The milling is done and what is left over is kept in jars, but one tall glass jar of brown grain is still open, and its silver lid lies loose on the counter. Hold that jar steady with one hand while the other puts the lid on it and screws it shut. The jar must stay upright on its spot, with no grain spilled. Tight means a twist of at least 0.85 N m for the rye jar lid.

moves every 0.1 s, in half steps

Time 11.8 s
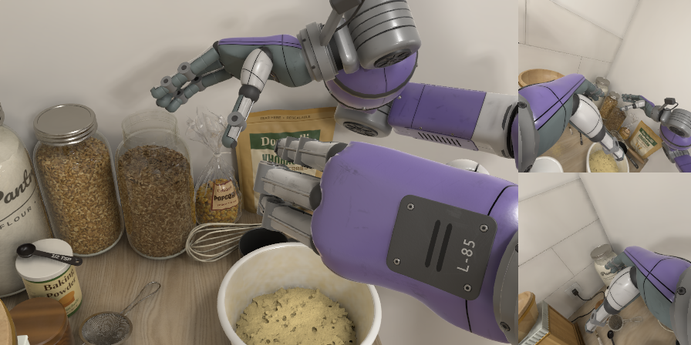C538 R483578378437551442430496572096t515488623i521606624m504606625r487607622e546609438 L518552317510554584597512481096t515512623i521394624m504394625r487393622e559597243

hold
R500494500e487524471 L500496500
R502488499501500502500e470556424 L502490499
R499490498e465572387 L500488500
R497500499499500498500e470566386 L497496499e496500508
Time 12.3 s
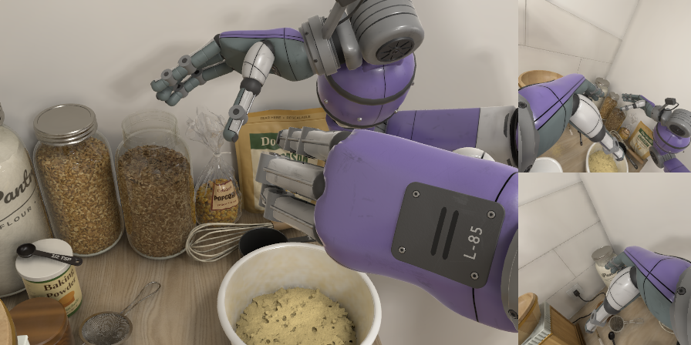C538 R484576378437551441430496571096t515488623i521606624m504606625r487607622e542618425 L518550317510554584597512481096t515512623i521394624m504394625r487393622e559595243

Re485538427
hold
R501500502 L503498501
hold
R503500495503500501500
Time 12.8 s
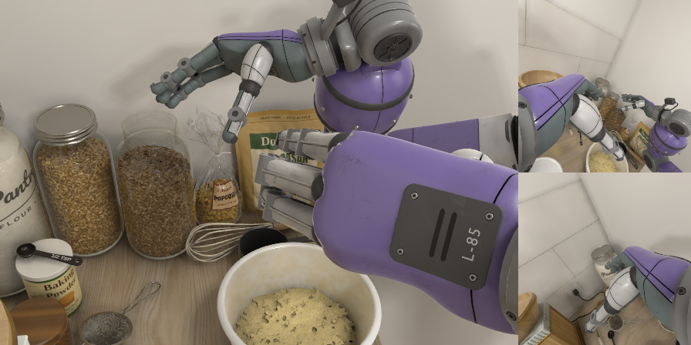C538 R484577378437551441430496571096t515488623i521606624m504606625r487607622e540623416 L518551317510554584597512481096t515512623i521394624m504394625r487393622e559596244

R513496481507494502500
R526492462512484505500
R543490436519474509500e492484502
R556488417527466512500e493462525
R566490404531460513500e492438542
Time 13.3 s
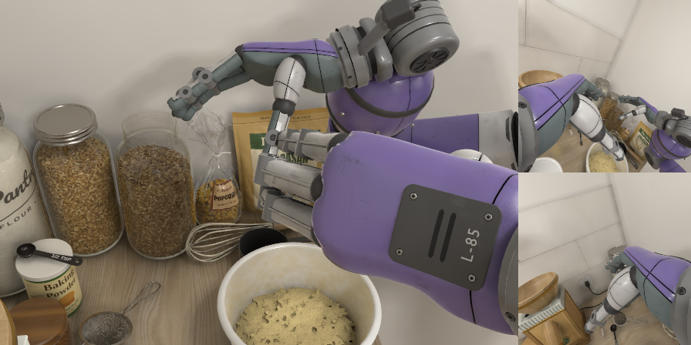C538 R494575363445557439419480554096t515488623i521606624m504606625r487607622e538619417 L518551317510554584597512481096t515512623i521394624m504394625r487393622e559596244

R573496397538456513500e491420545
R573508399542454512500e489422526
R574514401544454513500e485426507
R570526409545456511500e482442489
R568536411547456510500e479456467
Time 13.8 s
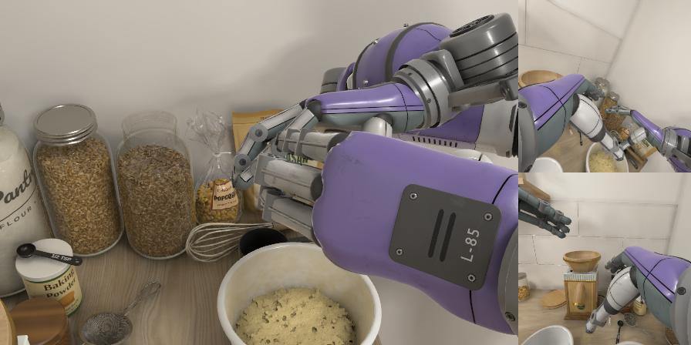C538 R513579339460574446410458509096t515488623i521606624m504606625r487607622e535600421 L518551317510554584597512481096t515512623i521394624m504394625r487393622e559596244

R565546421549458510500 L500500500
R561556428551460509500e480466458
R554570439551464509500e485462465
R553580448554464510500e487472460
R548592460554468510500e487492454
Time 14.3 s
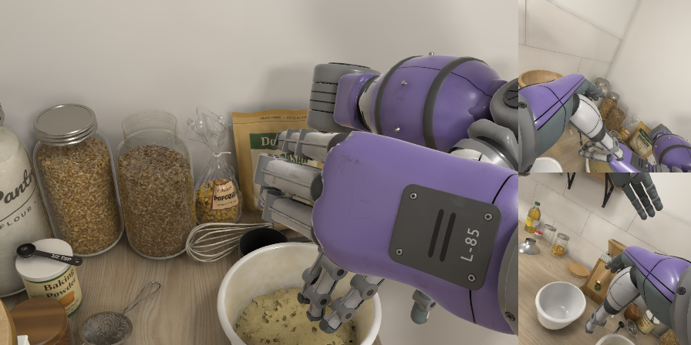C538 R528597324466590473419458459096t515488623i521606624m504606625r487607622e530592410 L518551317510554584597512481096t515512623i521394624m504394625r487393622e559596244

R542602468553470508500e489496453
R538614475555472508500e491486457
R533618485556474510500e491490452
R529624497554478510500e493512452
R525632505551480509500e496532449
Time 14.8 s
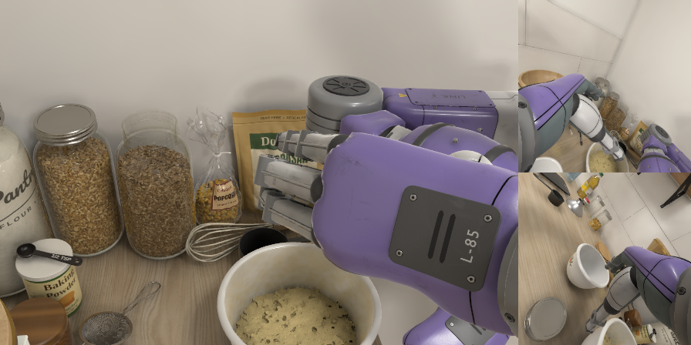C538 R536628321460591510436480426096t515488623i521606624m504606625r487607622e528591397 L518551317510554584597512481096t515512623i521394624m504394625r487393622e559596244

R518620509544484507500e499532456
R514610510540486506500e500534460
R512586511531490505500e502528466
R509558508520494504500e501518477
R506532505511496501500
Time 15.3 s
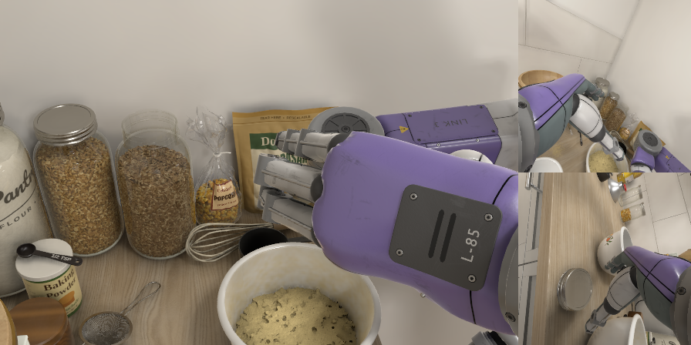C538 R539650324453583531444499417096t515488623i521606624m504606625r487607622e528598388 L518551317510554584597512481096t515512623i521394624m504394625r487393622e559596244

hold
hold
hold
R499516496
R498532494
R499548496
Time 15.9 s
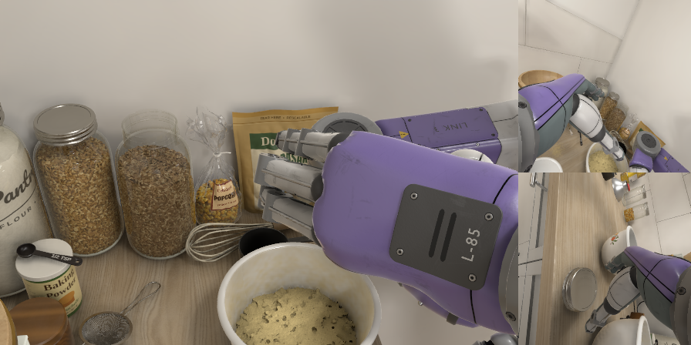C538 R539654324454583531444500417096t515488623i521606624m504606625r487607622e528601387 L518551317510554584597512481096t515512623i521394624m504394625r487393622e559596244

R499552496
R499546498
R500534500
R500518500
hold
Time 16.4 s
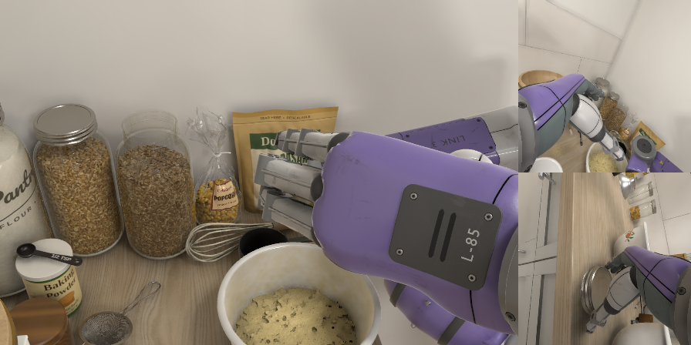C538 R539664323454583531444500417096t515488623i521606624m504606625r487607622e529607387 L518551317510554584597512481096t515512623i521394624m504394625r487393622e559596244

hold
hold
Rt500505501i500495501m500494500r500494500
Rt500511501i500489501m500489500r500489500
Rt500511501i500488501m500488500r500488500
Rt500509500i500492500m500494500r500494500
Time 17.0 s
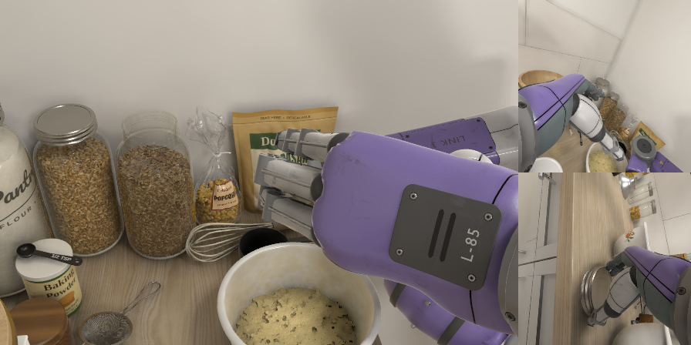C538 R539664323454583531444500417085t515496624i521596625m504596625r488595622e529607387 L518551317510554584597512481096t515512623i521394624m504394625r487393622e559596244

Rt500512502i500495501m500499500r500498500
Rt501531501i499486502m500495500
Rt502547497i499475502m500489500
Ri499472501m500487500
Rt502544494i499469500m501484499r500497500
Rm501483499
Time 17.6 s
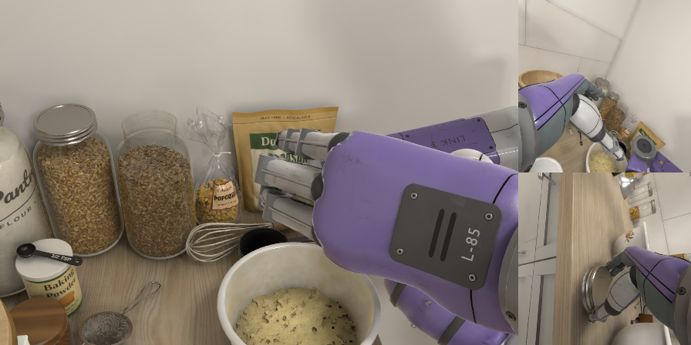C538 R539664323453583531444499417081t515501625i522598625m503597625r488593622e529607387 L518551317510554584597512481096t515512623i521394624m504394625r487393622e559596244

Rr500498500
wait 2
Lt500501500i500498500
Lt500507497i500492496m500495498r500498499
Lt498514492i500483490m500489493r500491495
Lt500519488i500479485m500481487r500487492
Lt500517487i500483487m500482486r500480486
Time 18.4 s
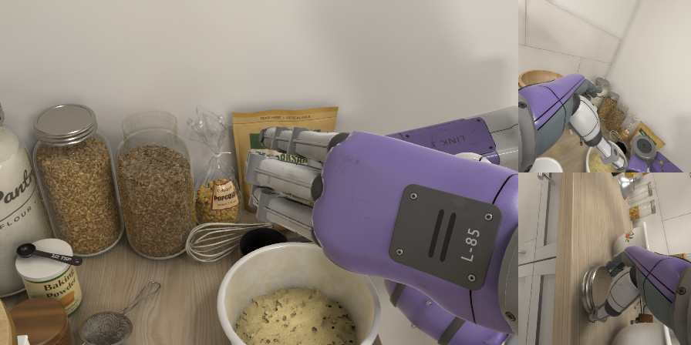C538 R539664323453583531444499417081t515501625i522598625m503597625r488592622e529607387 L518551317510554584597512481096t514525616i521380617m504383618r487385617e559596244

Li500490491r500486489
Lt500505495i500495495m500494495r500491492
Lr500496496
Rt504544494i497469500m502485500
R500492500e497488497 Lt500495505i500507506m500505505r500505504
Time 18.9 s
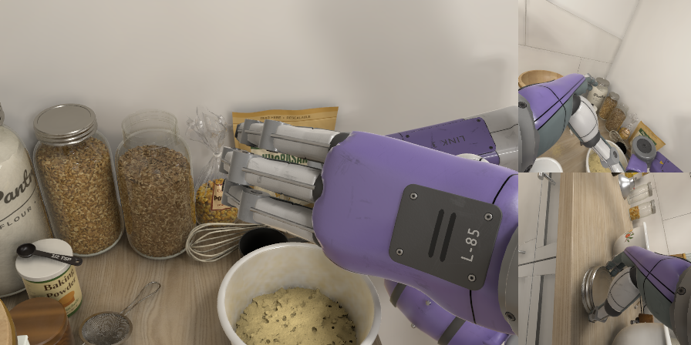C538 R539664323453583531444499417081t515501625i522598625m503597625r488592622e529607387 L518551317510554584597512481096t515536607i521370607m504370608r487369605e559596244

R500474500 Lt500495504i500507505m500505504r500505504
R498446501 Lt500496504i500507506m500505505r500505504
R497416503 Lt500497502i500504503m500505504r500504504
R492396509500502500500e493436513 Lt500497502i500503502r500504504
R483380518500506500500e496396520 Lt500497502m500503502
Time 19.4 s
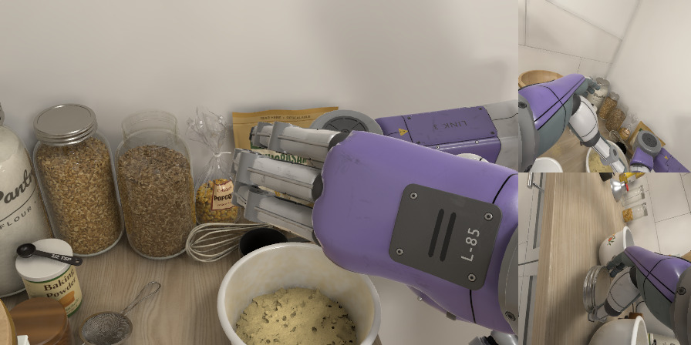C538 R538648324454583531444499417079t516502625i522598625m503593625r488592622e528597388 L518551317510554584597512481096t515530612i521379615m504378615r487377611e559596244

R468378533500510500500t502543494i498467500m503490500e503366543 Lt500497502
R454382548500514500500e515376567 Li500503502m500502501
R442398562500516500500 Lt500501499i501500500m500501500
R431414574500520500500 Lt500498501i500502501m500501500
R421434582500522500500 L494508508t500499500i500498499m500499500
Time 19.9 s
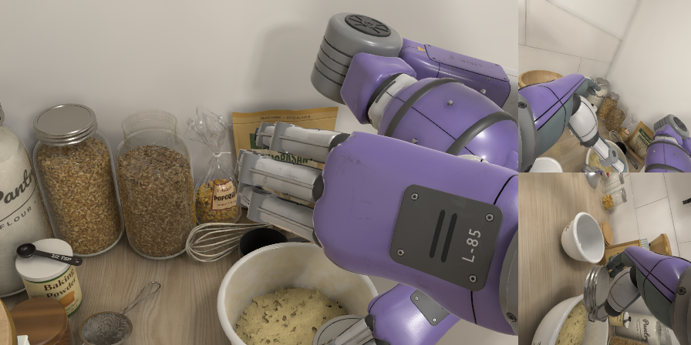C538 R526620337458583536434499425079t515502625i523598625m504593625r488592622e531573407 L518551317510554584597512481096t515528614i521381616m504380616r487378613e559596244

R414446588503524501500 L485524519502496499500
R412456593503524501500e539490590 L475546539506494498500
R411458595501526502500 L461568556510492499500t500501500
R410460593500526500500 L453582569510490499500
R410460593500526500500 L447594578510488497500
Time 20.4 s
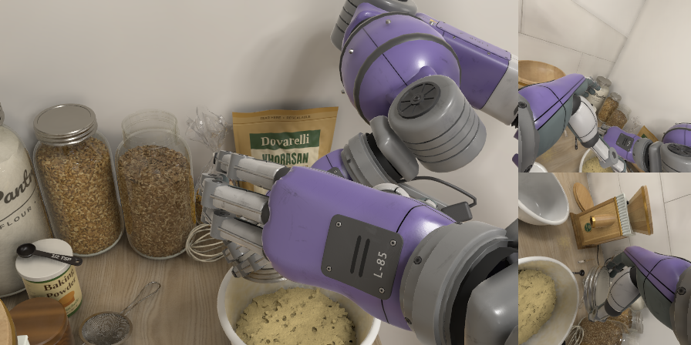C538 R503608361467583545419500442079t515502625i523598625m504593625r488592622e541572429 L510564328505549587598512487096t515526615i521379615m504379616r487378613e557606248

R412462593501524502500 L446592582512486498500
R409462596501524502500e526498536 L443598585514486498500
R409466596501522502500e517504528 L444594587512486498500
R409472596501518502500 L441594586512486498500
R412486593500514500500 L443590585512486498500
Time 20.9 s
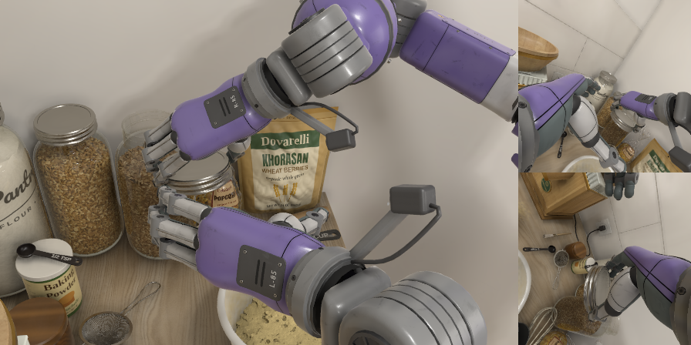C538 R481599386477583550409500459079t515502625i523598625m504593625r488592622e546573438 L495587350496539592599511500096t515527615i521379615m504379616r487378613e556624262

R416496592t503543494i496467499 L442592588513486496500
R430502577501504502500 L440584590514484498500e499542576
R447506557 L437580593514484498500e496530579
R467506534 L434570596514484498500e495524596
R485504513 L432560603514484498500e495516617
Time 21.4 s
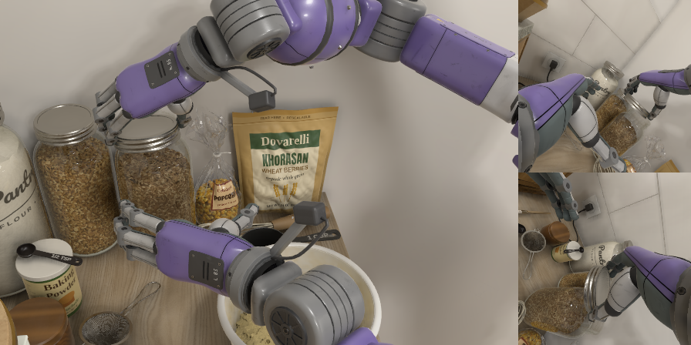C538 R464599404479583551407500463079t515502625i522598625m504593625r488592622e547576440 L479608374485528595599507513096t515527615i521379615m504379616r487378613e555634283

L436550610512486498500e489494612
L446548609508488498500e482472596
L463540589504492499500e484466574
R499500498 L476532570e487468559
L485518540e493478538
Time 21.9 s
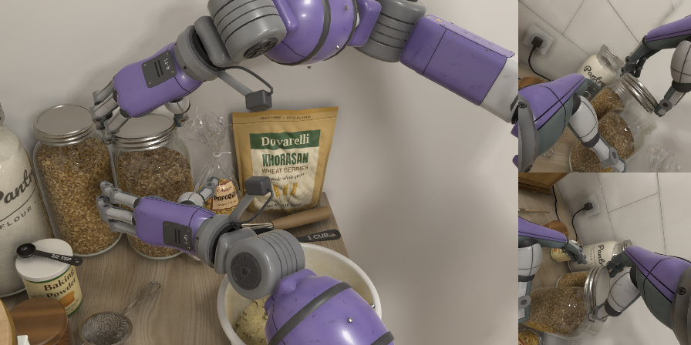C538 R464599404479583552407499463079t515502625i522598625m504593625r488592622e547576440 L467620399479522595598505521096t515527615i521379615m504379616r487378613e551629305

L491508518e497490518
Le499496504
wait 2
L499500498
hold
L499500498
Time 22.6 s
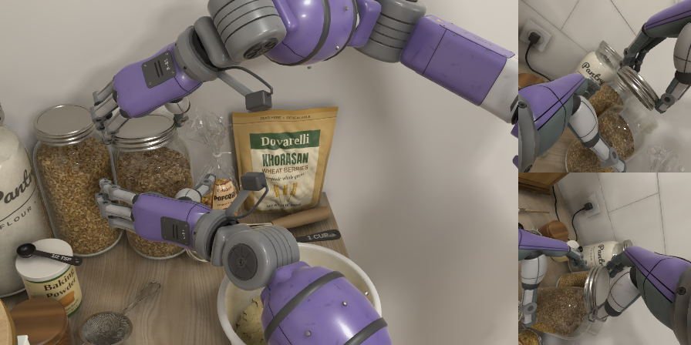C538 R464599404479583552407499463079t515502625i522598625m504593625r488592622e547576440 L466621401478522595598505521096t515527615i521379615m504379616r487378613e551628307

L499500498
hold
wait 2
Rt504543494i496466499m503490500e495514497
Re487534493
R500500500e485552492
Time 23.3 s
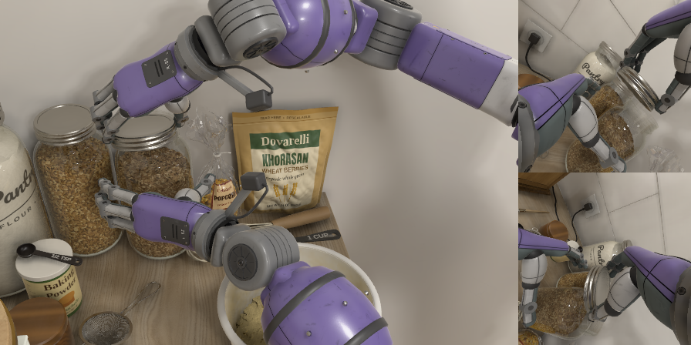C538 R464599404478583551407499463079t516502625i522598625m504593625r488592622e546579439 L466621401478522595598505521096t515527615i521379615m504379616r487378613e551627307

Re481556485
Re482554483
Re483550480
Re482552476
Re483552472
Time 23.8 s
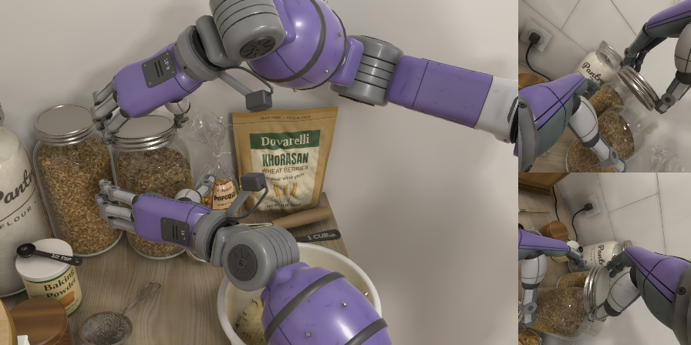C538 R464599404479583551407499463079t516502625i522598625m504593626r488592622e542593435 L466621401478522595598505521096t515527615i521379615m504379616r487378613e551628307

Re483550467
Re484552463
Rt502543494i496466499e482552457
Re483548453
Re483544447
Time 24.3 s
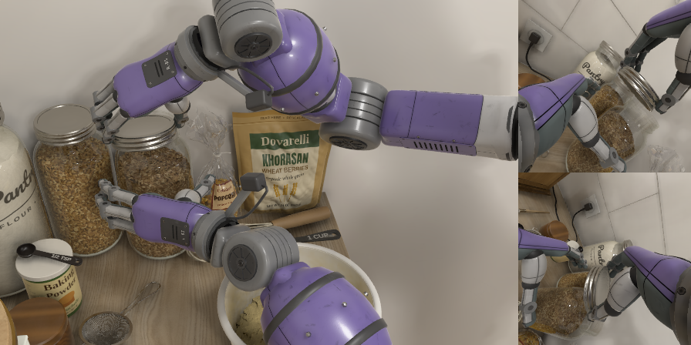C538 R464599404478583551407499462079t516502625i521598625m504593626r488592622e538606425 L466621401478522595598505521096t515527615i521379615m504379616r487378613e551628307

Re484542444
Re489532451
hold
Rt501542494m504490499
hold
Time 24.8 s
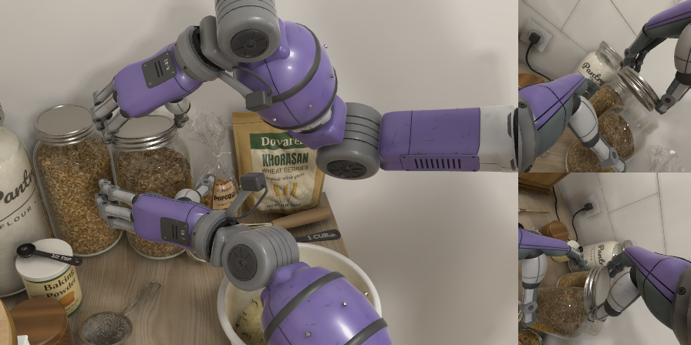C538 R464599404479583551407499463079t516501625i521598625m504593625r488592622e536613416 L466621401478522595598505521096t515527615i521379615m504379616r487378613e551627307

hold
R500502513505488503500 L497506511e497492509
R500504527508474506500 L493512525e494484521
R502506546511462507500 L492516540e494476533
R502508552511454509500 L493514544e498474540
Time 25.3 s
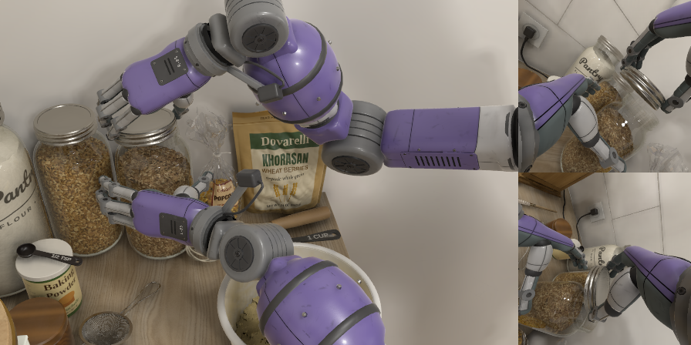C538 R463600410465579551417499445079t515501625i521598625m504593625r488592622e539615422 L465623406478522595598505521096t515527615i521379615m504379616r487378613e550625311

R501506556514450510500 L492514542e500470546
R500506554514450510500 L491514537e502470546
R500506546511456509500 L491512530e502474541
R501506537509466508500 L495510523e504482532
R500502521504482505500 L497504511e504490518
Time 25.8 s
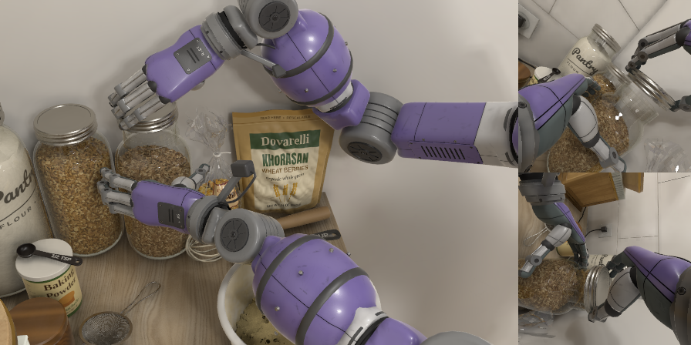C538 R462601421441570541443500418079t515501625i521598625m504593625r488592622e549619435 L463626415478522595598505521096t515527615i521379615m504379616r487378613e550618322

R500500508501494502500
hold
hold
hold
Rt501542494
L500500500t500496503i500506504m500506504r500506504
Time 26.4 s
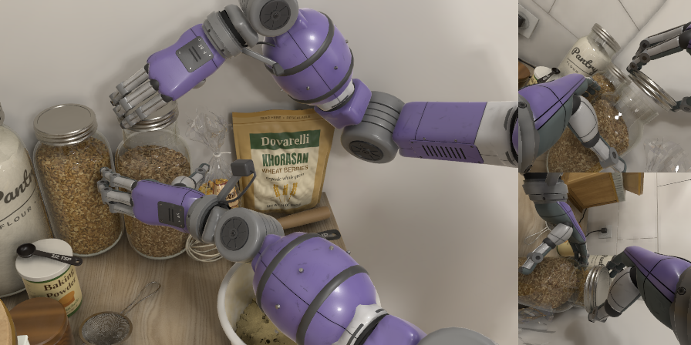C538 R462601422441570540443499418079t515501625i521598625m504593625r488592622e550619436 L463626415478522595598505521096t515527615i521380615m504379617r487379613e551618322

Lt500495503
Li500506504m500506504r500506504
Li500506503m500506503r500506503
Li500505503m500506503r500505503
Lt500498501i500505503m500505503r500505503
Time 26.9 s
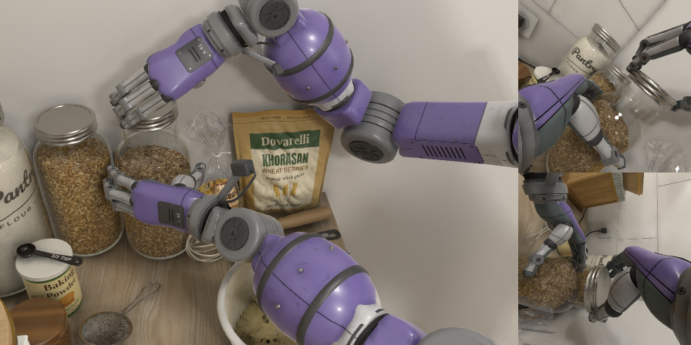C538 R462601422441570540443499418079t514501625i521598625m504593625r488592622e550619436 L463626415478522595598505521096t515521618i521389621m504390623r488388619e551618322

Lt500497502i500504503m500504503r500504503
Lt500496502i500505503m500505502r500505502
Lt500495503i500506502m500506501r500506501
Lt500495503i500502501m500501500r500506500
Lt500495502i500501500r500506500
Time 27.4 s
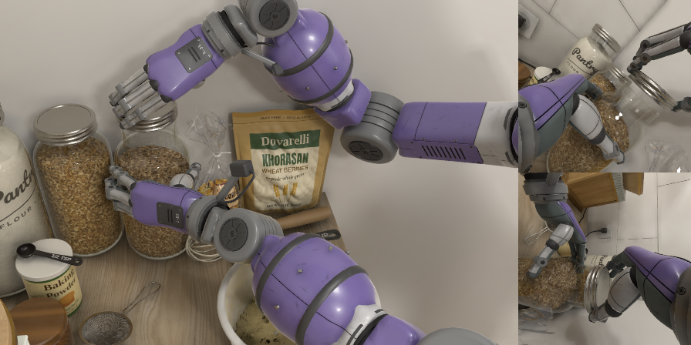C538 R462601422441570540443499418079t514501625i521598625m504593625r488592622e550619436 L463626414478522595598505522096t515515622i521393624m504393625r488397621e551617322

Lt500494502i500499500r500506500
Lt500495502r500502500
Lt501500500i500501500r500499501
Lt500496501i500504501m500502500
Lr500501501
Lt500493503i500507503m500506501
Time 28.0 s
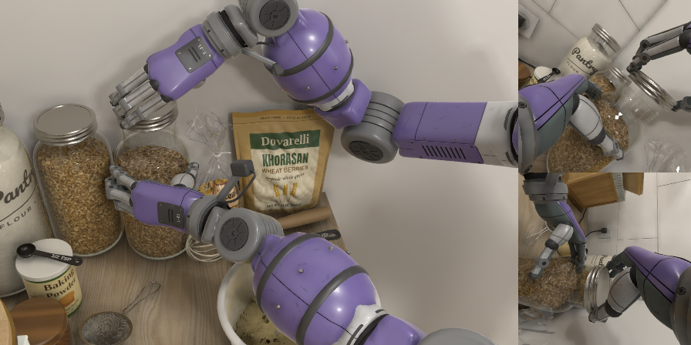C538 R462601422441570540443499418079t514501625i521598625m504593625r488592622e550619436 L463626414478522595598505521096t515512623i521393623m504392624r487397622e551618322

hold
hold
Li499505502
hold
R500504500
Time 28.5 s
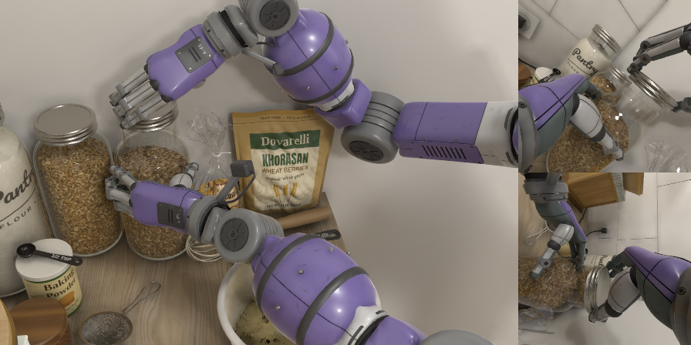C538 R462601421441570540443499418079t514501625i521598625m504593625r488592622e550619436 L463626414478522595597505522096t515512623i521394624m504394625r487398622e551618322

R500512500
R500516500
R500516500t503542495i496465499
R500516500
R501516502
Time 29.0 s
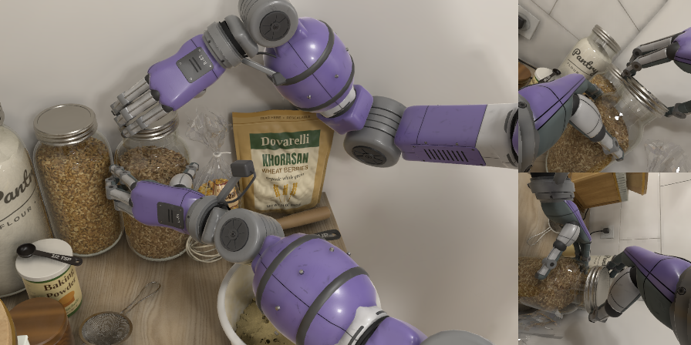C538 R463605421441570540443499418079t515501625i521598625m504593625r488592622e551621436 L463626414478522595597506522096t515512623i521394624m504394625r487398622e551618322

R501514502
R501514502
R501510502
R499506503
hold
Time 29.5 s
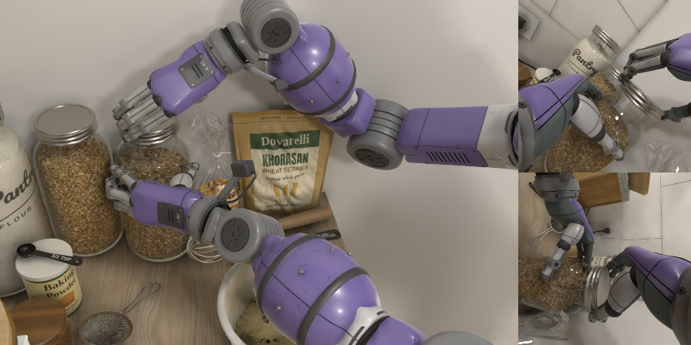C538 R463606421440570540443499418079t515501625i520598625m504593625r488592622e552623437 L463626414478522595597506522096t515512623i521394624m504394625r487398622e551618322

hold
R499508503
hold
Re506492511
Re512482524
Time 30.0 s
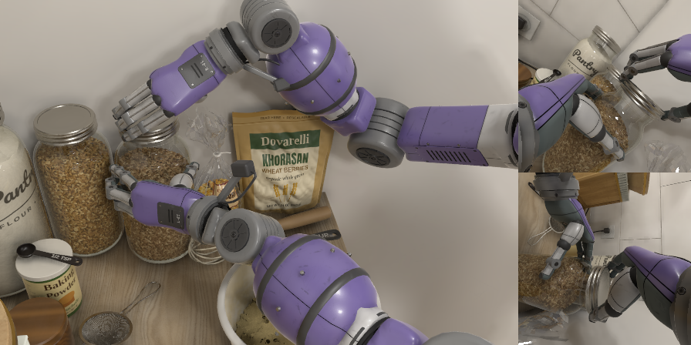C538 R463606421440570540443499418079t514501625i520598625m503593625r488592622e553622437 L463625413478522595597506522096t516513623i521394624m504394625r487398622e551618322

R499508503501502497500e512480526 Lt498492502i500503501r500499500
R498508501501512497500e504488511
R495510497499522498500
R495510497499528498500
R495510497501532497500
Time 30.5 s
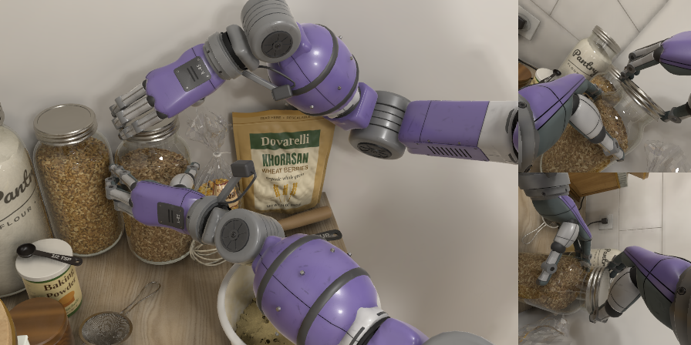C538 R463606421447570548431498428079t513501625i520598625m503593625r488592622e553620439 L463625413478522595597506522096t515513623i522394624m504394625r487397622e551618322

R494512500501536496500
R493510498501538496500
R493510498501540497500
R493510498501542497500t506542495m505490500
R493510498501542497500
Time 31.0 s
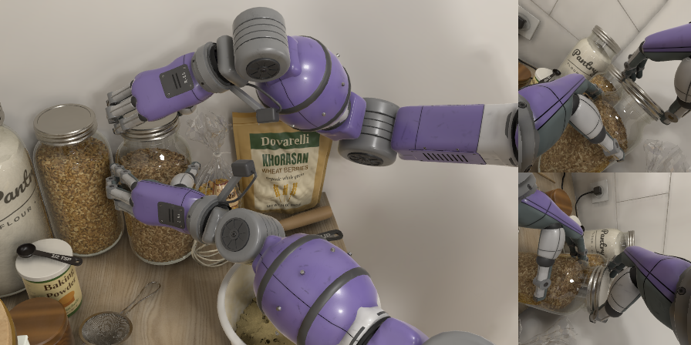C538 R463606420467570564411498455079t515501625i520598625m503593625r488592622e547619432 L463625414478522595598505521096t515514622i522394624m504394625r487397622e551618322

R493510498501542497500
R493510498501542497500
R491510499499542496500
R491510499499542496500
R494510500499540498500
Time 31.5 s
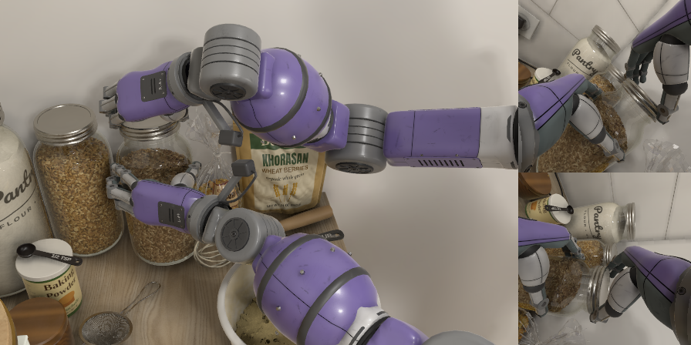C538 R462606420492570571400499490079t512501625i520598625m503593626r488592622e540616423 L463625414478522595598505521096t516514622i522394624m504394625r487397622e550617322

R494510500501538497500
R494508500501536497500
R494508500499532498500
R494508500500526500500e488482481
R496508501500516500500
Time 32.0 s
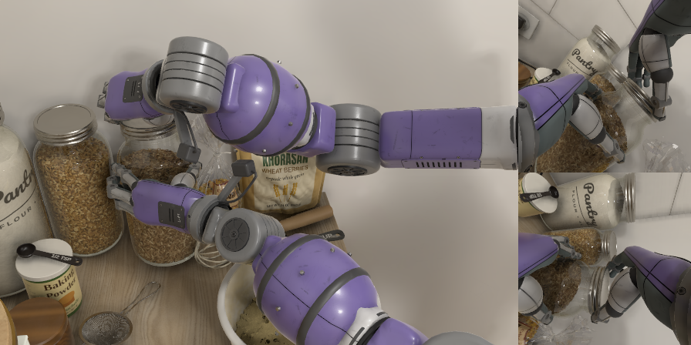C538 R462606420512570571401499517079t510502625i520598625m504593626r488592622e534611414 L463625414478522595598505521096t515515622i522394624m504394625r487397622e550618322

Rt510542495m504489499
hold
Lt499488504i498503501m501504501
Rt508530499i498475501m502493500 Lt499492503i499502501m501503501
R497502499t502509501i499493501m501498500 Lt500497501i499500500m500501500
R497500499t500499500i500501500m500501500r500501500 Lt499500500i500499500m499499500r500499500
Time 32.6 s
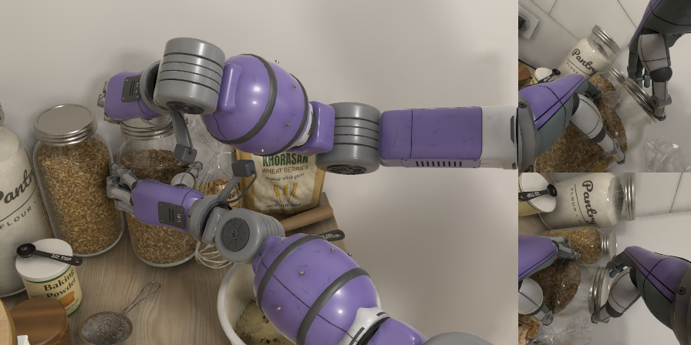C538 R462606420512570570402499518080t510501625i520598625m504593626r488592622e534610414 L463625414478522595598505521096t516516622i522394624m505394625r487397622e550618322

R498500501500502500500t500499500m500502500r500502500 Lt500501500i500499500m499499500r500498500
R499500503500498500500t500499500i499502500m500503500r500503500 Lt499500499i500498499m500498499r500498500
R501500502500488500500t500499500i499502500m500504500r500503500 Lt499502499i500498499m500497499r500497500
R503500501498472501500t501494500i500505499m501509500r500508500 Lt499503497i500493496m500493496r500492496
R507502502496450499500t503491499i501505499m501511500r500509500 Lt499509494i500489492m500489493r500491495
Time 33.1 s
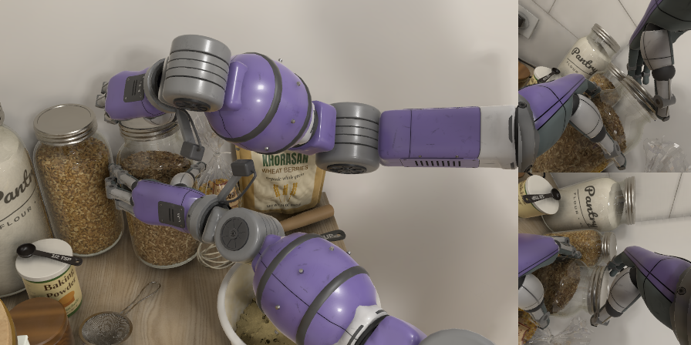C538 R462606420506570571400499509089t510496624i520603625m504598626r488597622e535611416 L463626414478522595598505521096t515523619i522390622m504390623r487392621e551617322

R510502505494430500500t504492498r500508500 Lt502509492i499488492m500489493r500488492
R511502507493416498500t503495499r500506500 Lt500507493i499493494r500491494
R509502508493410498500t502497499m500501499 Lt499503495i499498498m500497498
R507502508495412497500t501499500 Lt498500498
R507502508495422497500t501500500i501498501 Lt499498500i500501501
